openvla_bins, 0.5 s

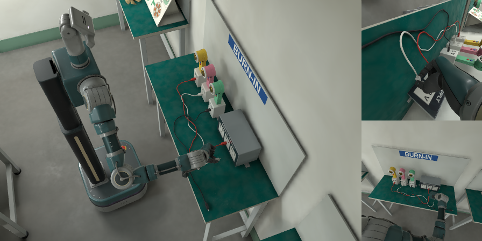R 169 187 1709, 74 35 57, -32 -57 76, 1, tips 18 34 124, 18 56 126, 6 44 63, -10 43 56, -22 42 51. Base. Camera 2396, 0 -54 -84

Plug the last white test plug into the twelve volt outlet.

155 119 133 128 126 122 0 128 128 128 128 128 128 128 128 128 128 128 128 128 128 128 128 128 128
